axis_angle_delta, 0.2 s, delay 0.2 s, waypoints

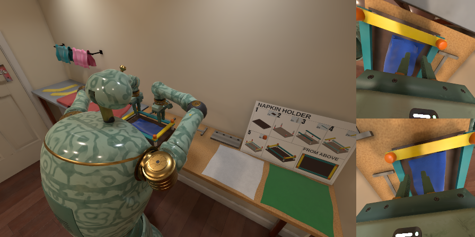R 521 61 105, 0 1 -100, -100 -1 0, 28. L 521 265 105, 0 0 -100, 100 9 0, 28. Base. Camera -130 -466 687, 70 43 -57, 52 -85 0

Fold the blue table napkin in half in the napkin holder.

right position: 0.0 0.0 0.6; rotation: -0.77 0.64 -0.03 0.6
left position: 0.0 0.0 0.6; rotation: -0.19 0.98 0.02 0.7
base: 0.0 0.0 0.0
